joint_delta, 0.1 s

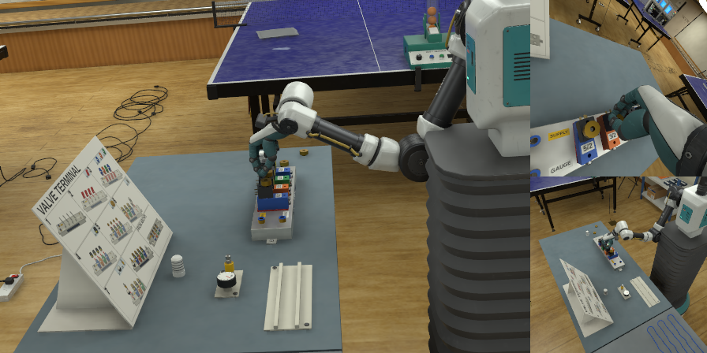R joints 23 -5 97 -28 -87 36, 528 -269 110, 2 1 -100, 75 -66 1, 0, tips 26 44 119, 24 54 123, 5 64 125, -10 43 56, -22 42 51. Torso joints 372. Base. Camera 370 1517 795, 8 -93 -36, -99 -6 -9

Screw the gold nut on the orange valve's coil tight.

R497502506498492500501t488491503i500501500m500499500r500499500l500500500 B500500500
